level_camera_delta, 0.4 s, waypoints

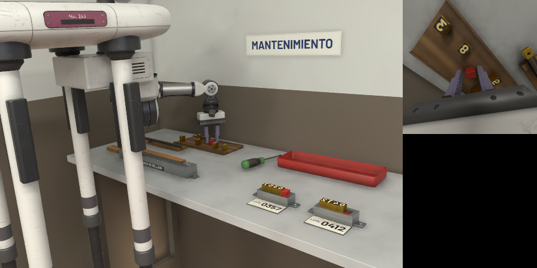R 22 441 1582, -1 100 0, -96 -1 -27, 34. Base. Camera 476, -1 25 97, 100 5 0

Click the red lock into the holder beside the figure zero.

R500500500500500500466
